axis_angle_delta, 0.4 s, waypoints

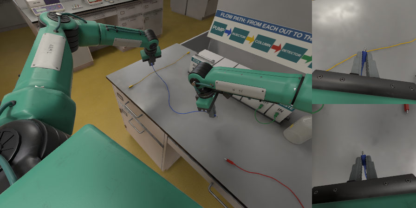R 570 58 81, 14 -43 -89, -99 -4 -13, 10. L 737 513 81, 37 24 -90, 76 -64 13, 10. Base. Camera 120 48 573, 54 38 -75, 57 -82 0

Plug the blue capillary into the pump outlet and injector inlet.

right position: 7.0 0.4 0.0; rotation: 0.10 -0.32 0.94 28.7; gripper: 0.0
left position: 1.1 -14.9 0.1; rotation: -0.30 -0.23 -0.93 24.9; gripper: 0.0
